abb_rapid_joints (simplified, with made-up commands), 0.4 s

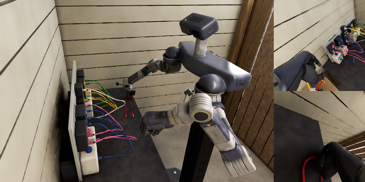R joints 82 65 -122 42 57 -57 114, 261 -686 2, 4 7 -100, -57 -82 -8, 0, tips 18 37 107, 20 53 108, 6 45 64, -10 42 57, -22 41 52. L joints 82 76 -39 100 103 -95 -5, 406 342 511, 12 -25 -96, -88 43 -22, 12, tips 15 -28 124, 16 -66 125, 6 -44 75, -10 -40 66, -21 -39 59. Torso joints 731. Base. Camera 598 864 1014, -22 -83 -51, -97 24 2
T_ROB_R: MoveAbsJ [81.7,64.7,-122.5,41.7,56.7,-57.3,113.8], v10, fine, tool0;
T_ROB_R: g_MoveTo 0.0;
T_ROB_R: Set_thumb [17.8,37.1,106.9];
T_ROB_R: Set_index [19.5,52.8,108.0];
T_ROB_R: Set_middle [6.4,44.7,64.3];
T_ROB_R: Set_ring [-10.0,42.5,57.4];
T_ROB_R: Set_little [-21.7,41.3,52.1];
T_ROB_L: MoveAbsJ [81.6,76.2,-38.6,99.8,102.8,-95.2,-5.2], v10, fine, tool0;
T_ROB_L: g_MoveTo 12.4;
T_ROB_L: Set_thumb [14.5,-27.6,124.2];
T_ROB_L: Set_index [15.5,-66.1,125.3];
T_ROB_L: Set_middle [6.4,-43.9,74.8];
T_ROB_L: Set_ring [-9.9,-39.9,66.1];
T_ROB_L: Set_little [-21.3,-39.3,59.4];
Set_torso [731.0];
Set_base [0.0,0.0,0.0];

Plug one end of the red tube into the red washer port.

T_ROB_R: MoveAbsJ [81.4,64.2,-122.4,41.0,56.6,-56.9,113.6], v10, fine, tool0;
T_ROB_R: g_MoveTo 15.1;
T_ROB_R: Set_thumb [16.6,23.0,106.8];
T_ROB_R: Set_index [17.0,71.1,108.0];
T_ROB_R: Set_middle [6.5,43.5,72.6];
T_ROB_R: Set_ring [-10.0,40.2,64.7];
T_ROB_R: Set_little [-21.6,40.3,55.3];
T_ROB_L: g_MoveTo 12.3;
T_ROB_L: Set_thumb [14.7,-28.0,124.2];
T_ROB_L: Set_index [15.4,-66.1,125.3];
T_ROB_L: Set_middle [6.3,-43.9,74.7];
T_ROB_L: Set_ring [-10.0,-39.9,65.5];
T_ROB_L: Set_little [-20.7,-39.3,58.6];
Set_base [0.1,0.0,0.0];
